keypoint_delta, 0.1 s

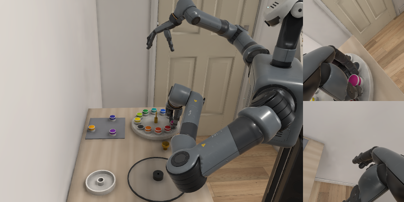R 57 348 1224, 0 100 0, -95 0 30, 96, tips 17 -13 122, 29 106 124, 6 107 125, -18 107 121. L 125 617 970, -4 100 0, 5 1 -100, 21, tips 17 -28 123, 25 -66 124, 6 -66 124, -13 -42 57. Base. Camera 666, 2 47 88, 100 -4 0

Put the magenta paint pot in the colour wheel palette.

R500500500 L500505500499499515500499486t500491498i500504499m500504499r500499499 B500500500
